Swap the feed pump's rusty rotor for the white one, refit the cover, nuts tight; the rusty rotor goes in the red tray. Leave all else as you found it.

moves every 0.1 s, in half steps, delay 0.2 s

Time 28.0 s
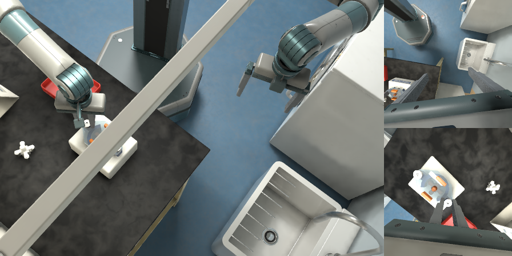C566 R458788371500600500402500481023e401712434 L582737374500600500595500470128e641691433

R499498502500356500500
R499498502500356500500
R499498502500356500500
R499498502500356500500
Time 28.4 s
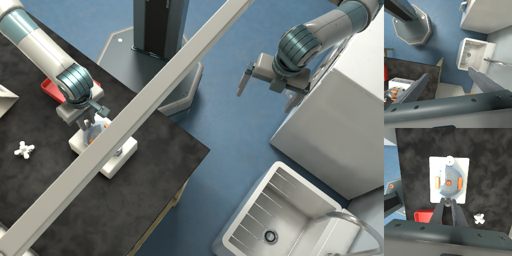C566 R458788371500600500448500414023e401712434 L582737374500600500595500470128e641691433

R499498502500356500500
R499498502500356500500
R499498502500356500500
R499496502500356500500
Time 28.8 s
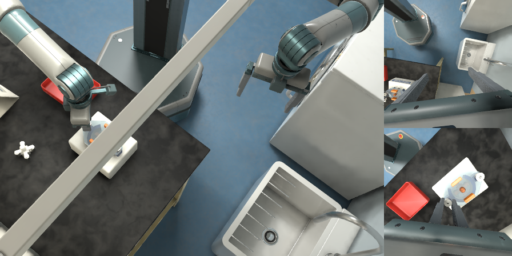C566 R458788371500600500528500404023e401711434 L582737374500600500595500470128e641691433

R499496502500356500500
R499496502500356500500
R499496502500356500500
R499496502500356500500
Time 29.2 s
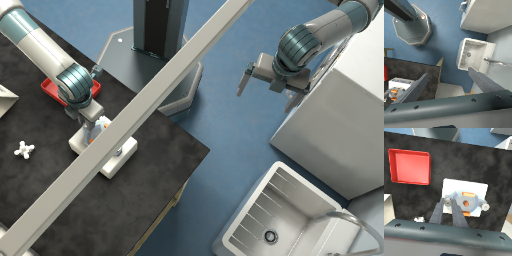C566 R458788371500600500590500456023e401711434 L582737374500600500595500470128e641691433

R499496502500356500500
R499496502500364500500
R501496503498402499500
R501496503498446499500
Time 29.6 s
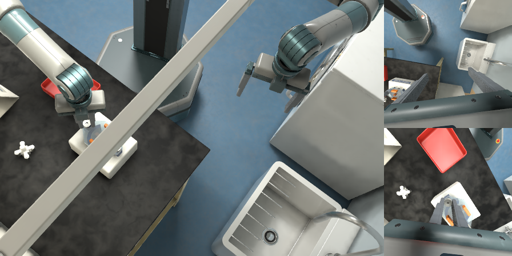C566 R458788371500600500596500527023e401711434 L582737374500600500595500470128e641691433

hold
hold
hold
hold
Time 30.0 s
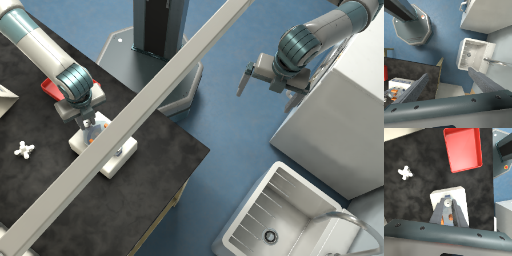C566 R458788371500600500582500557023e401711434 L582737374500600500595500470128e641691433

R499498502500502500510
R499498502500510500500
R499498502500546500500
R498498504500590500500
R498498504500622500500
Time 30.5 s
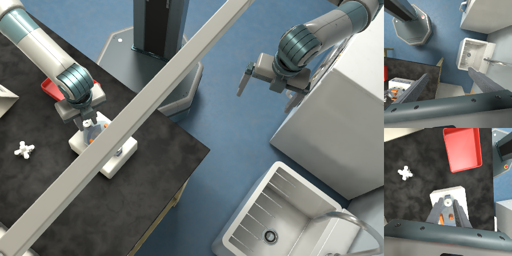C566 R458788371500600500586500551033e401711434 L583737374500600500595500470128e641691433

R498498504500636500500
R498498504498638499500
R498498504498640499500e504496497
R498498504500640500500
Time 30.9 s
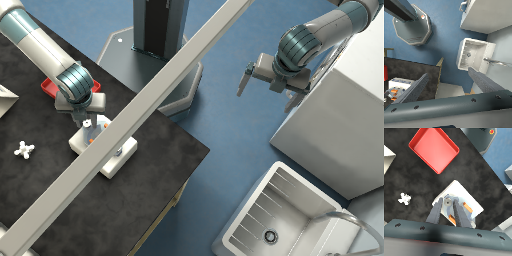C566 R458788371500600500598500481033e401711434 L582737374500600500595500470128e641691433

R498498504500640500500
R499498502500640500500
R499498502500640500500
R499498502498640499500
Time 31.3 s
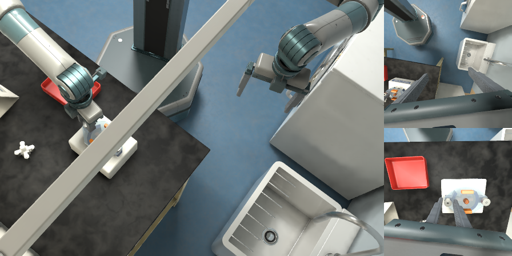C566 R458788371500600500562500422033e401710434 L582737374500600500595500470128e641691433

R498498504498640499500
R498498504498640499500
R498498504500640500500
R498498504500640500500
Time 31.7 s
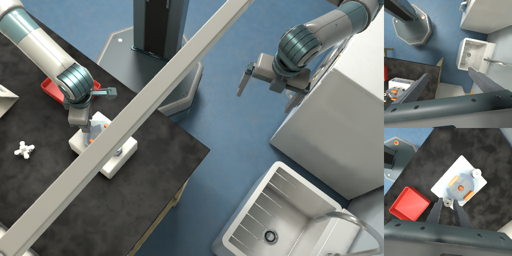C566 R458788371500600500476500403033e401711434 L582737374500600500595500470128e641691433

R500498504500640500500
R500500504500640500500
R499500502500640500500
R499500502500640500500
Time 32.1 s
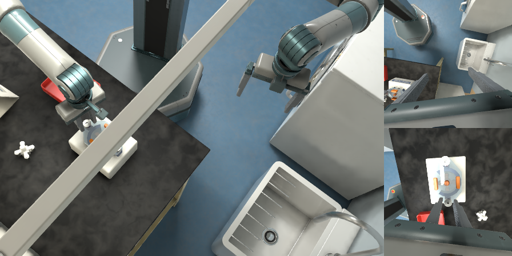C566 R458788371500600500419500442033e401711434 L582737374500600500595500470128e641691433

R499498502500640500500
R498498504500640500500
R498498504500640500500
R498498504499640502500
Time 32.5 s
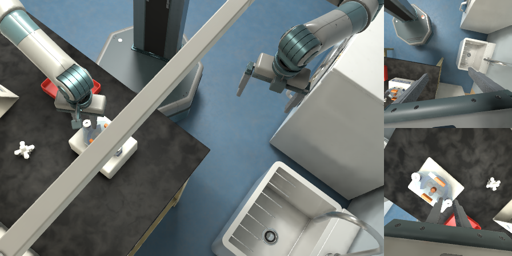C566 R458788371500600501402500519033e401712434 L582737374500600500595500470128e641691433

R499498502499640502500
R499498502499640502500
R499498502500632500500
R498498504500596500500
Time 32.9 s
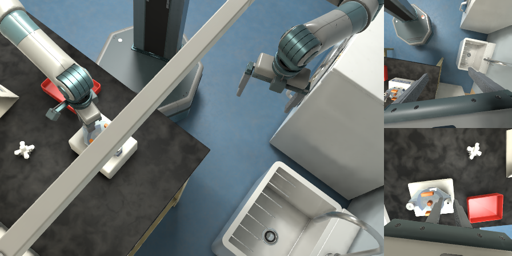C566 R458788371500600500455500589033e401713434 L582737374500600500595500470128e641691433

R498498504500546500480
R498498504500476500500
R499498502498416499500
R499498502500378500500
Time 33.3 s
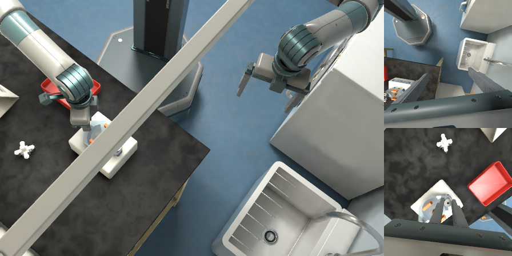C566 R458788371500600500490500599023e401714434 L582737374500600500595500470128e641691433

R499498502500364500500
R499498502500360500500
R499498502498360499500
R499498502498360499500
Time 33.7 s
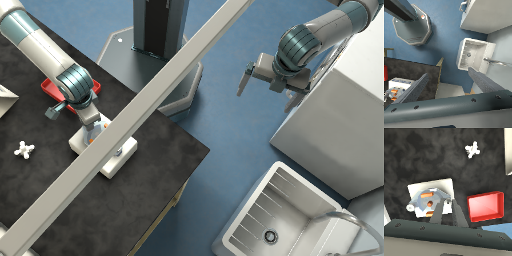C566 R458788371500600501433499574023e401713434 L582737374500600499595500470128e641691433

R499498502500360500500
R499496502500360500500
R499496502500358500500
R499496502500358500500
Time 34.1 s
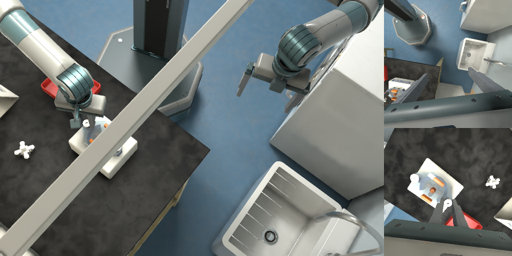C566 R458788371500600500400500493023e401712434 L582737374500600500595500470128e641691433

R499496502500358500500
R499496502500360500500
R499496502501360498500
R501496503501360498500
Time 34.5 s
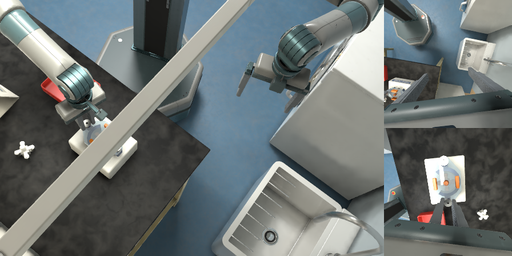C566 R458788371499600500437500422023e401712434 L582737374500600500595500470128e641691433

R501496503500360500500
R501496503500360500500
R501496503500360500500
R501496503501358498500
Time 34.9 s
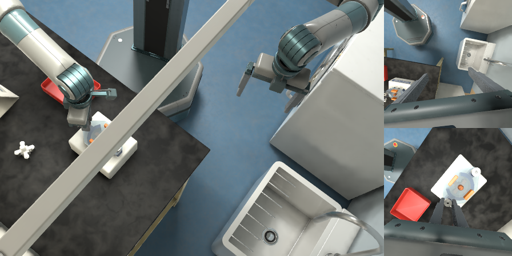C566 R458788371499600500503500400023e401712434 L582737374500600500595500470128e641691433

R501496503500358500500
R501496503500358500500
R501496503500360500500
R501496503500360500500
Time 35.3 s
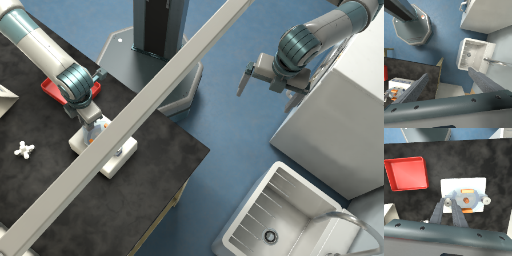C566 R458788371500600500581500442023e401711434 L582737374500600500595500470128e641691433

R500496504500360500500
R500498504500360500500
R498498504500366500500
R498496504500404500500
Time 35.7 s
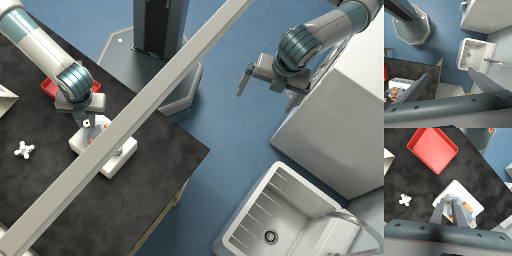C566 R458788371500600500598500518023e401711434 L583737374500600500595500470128e641691433

R498492504500448500500
hold
hold
hold
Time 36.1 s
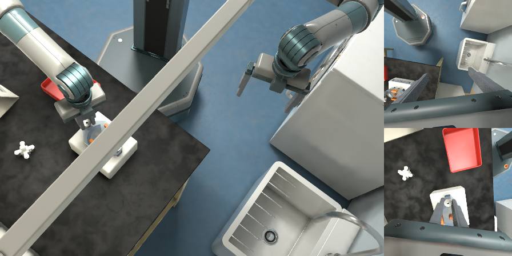C566 R458787371500600500582500557023e400711434 L583737374500600500595500470128e641691433

hold
R499488502
R499480502500502500500
R498470504500510500500
R496464505500522500500
R487464509500538500500
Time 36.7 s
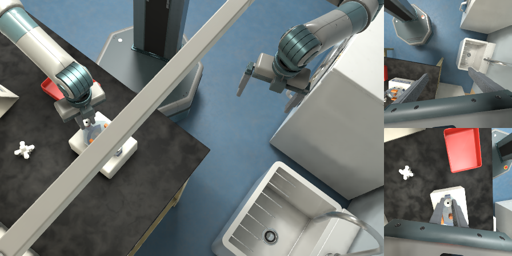C566 R458786371500600500582500557023e400710434 L582737374500600500595500470128e641691433

R475466515500552500500
R461474521500564500500
R452478525500572500500
R446488529501578498500e454488522
